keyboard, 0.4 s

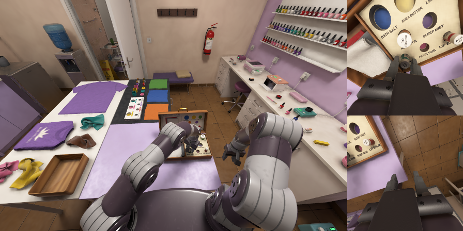R 337 693 317, 0 100 0, 99 0 -13, 45. L 122 783 426, -1 100 -1, 79 0 -61, 34. Base. Camera 1661, 0 71 71, 100 0 0

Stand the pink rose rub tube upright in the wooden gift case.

L> a1 r29
